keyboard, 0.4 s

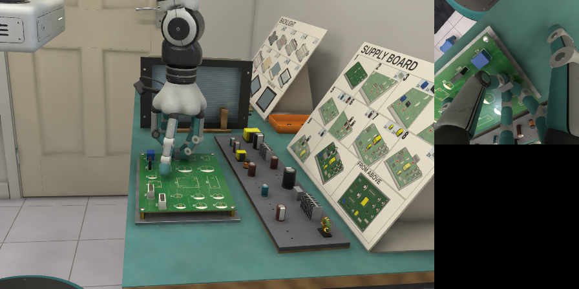R -59 339 820, -1 100 1, 99 1 15, 6, tips 0 -11 146, 89 -29 145, 7 9 145, -6 9 145, -100 -33 140. Base. Camera 376, 2 36 93, 100 -7 0

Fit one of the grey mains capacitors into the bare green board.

> d1 r10 x6
